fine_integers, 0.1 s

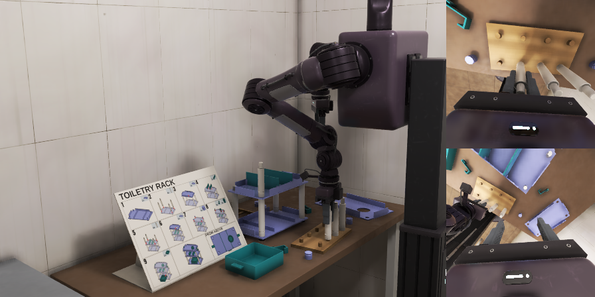R 345 -201 356, 0 0 -100, 61 -79 0, 72. L 222 -35 90, 0 0 -100, 4 -100 0, 21. Base. Camera -526 1471 685, 61 -77 -20, -79 -62 -3
34517,-20104,35622,-29724,-10094,-4,7173,22212,-3461,8980,-31400,-621,63,2071,0,0,0

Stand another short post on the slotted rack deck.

34504,-20112,35634,-29731,-10095,-17,7173,22414,-3457,12430,-31399,-627,33,0,-3,-1,1
